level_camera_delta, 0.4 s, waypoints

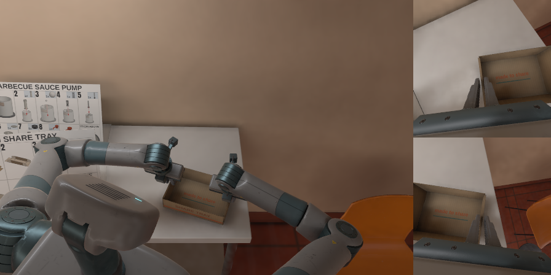R 141 1090 708, 10 94 33, 96 0 -29, 13. L -77 1090 776, 11 94 33, 96 -1 -29, 13. Camera 1165, 4 74 68, 100 -5 0

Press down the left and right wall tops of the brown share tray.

R511497497500500500500 L489497503499500501500
